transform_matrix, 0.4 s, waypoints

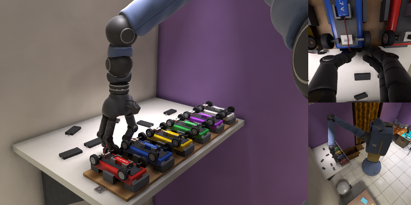R 436 -665 833, 1 2 -100, 73 68 2, 19, tips 0 -21 177, 15 20 178, -15 20 177. Base. Camera 356 108 1231, -4 -95 -31, -100 3 3
matrix: -0.684 0.730 0.010 0.436 0.730 0.683 0.021 -0.665 0.009 0.022 -1.000 0.833; gripper: 0.019; thumb: 0.000 -0.021 0.177; index: 0.015 0.020 0.178; middle: -0.015 0.020 0.177
base: 0.000 0.000 0.000

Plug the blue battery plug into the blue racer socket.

matrix: -0.684 0.729 -0.025 0.438 0.730 0.683 -0.023 -0.663 0.001 -0.034 -0.999 0.833; gripper: 0.007; thumb: 0.000 -0.015 0.175; index: 0.015 0.016 0.177; middle: -0.015 0.016 0.177
base: 0.000 0.000 -0.001
